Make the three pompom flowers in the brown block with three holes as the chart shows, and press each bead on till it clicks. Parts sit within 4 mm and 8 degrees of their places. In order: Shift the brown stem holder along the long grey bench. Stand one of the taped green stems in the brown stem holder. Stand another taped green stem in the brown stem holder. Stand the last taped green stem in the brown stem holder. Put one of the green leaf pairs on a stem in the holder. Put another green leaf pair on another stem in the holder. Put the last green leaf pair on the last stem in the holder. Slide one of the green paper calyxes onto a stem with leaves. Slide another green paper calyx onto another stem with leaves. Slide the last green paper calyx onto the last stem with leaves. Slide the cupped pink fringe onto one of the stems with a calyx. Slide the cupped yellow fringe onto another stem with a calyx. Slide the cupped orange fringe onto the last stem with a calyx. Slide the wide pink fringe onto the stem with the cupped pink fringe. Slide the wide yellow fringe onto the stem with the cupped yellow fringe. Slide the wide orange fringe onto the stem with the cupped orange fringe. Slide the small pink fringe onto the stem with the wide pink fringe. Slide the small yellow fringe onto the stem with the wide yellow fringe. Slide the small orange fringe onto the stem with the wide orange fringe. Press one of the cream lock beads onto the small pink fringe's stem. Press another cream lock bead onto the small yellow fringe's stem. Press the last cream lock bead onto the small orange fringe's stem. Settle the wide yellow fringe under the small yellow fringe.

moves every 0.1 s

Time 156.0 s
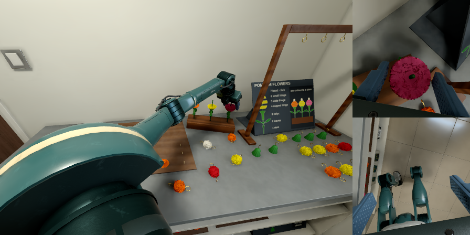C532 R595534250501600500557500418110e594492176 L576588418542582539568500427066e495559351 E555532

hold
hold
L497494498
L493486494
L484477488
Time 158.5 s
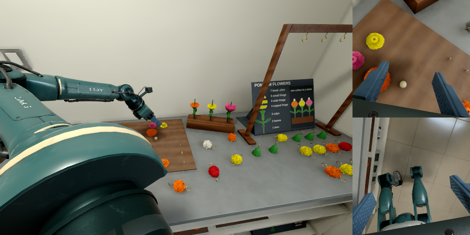C532 R595533250501600500557500418110e594492176 L472596390550582529550500413066e406525316 E555532

L451525489500503500500e484517477
L451525490500503501500e486518479
L452524490500504501500
L460520491
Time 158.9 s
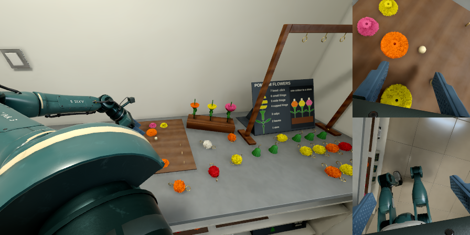C532 R595533250501600501557500418110e594492176 L452607385552582526546500411066e399532306 E555532

L471515493500502501500
L483509496
hold
hold
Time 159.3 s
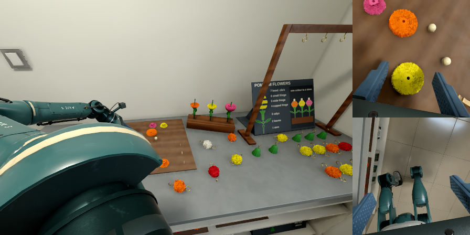C532 R595533250501600500557500418110e594492176 L444611383552582525544500410066e398535303 E555532

L500501500
L500507500
L500513500
L501518500
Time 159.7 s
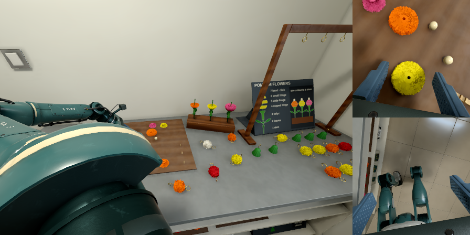C532 R595533250501600500557500418110e594492176 L444614383551582525544500410066e398536304 E555532

L501519500
L500517500
L500513500
L500507500
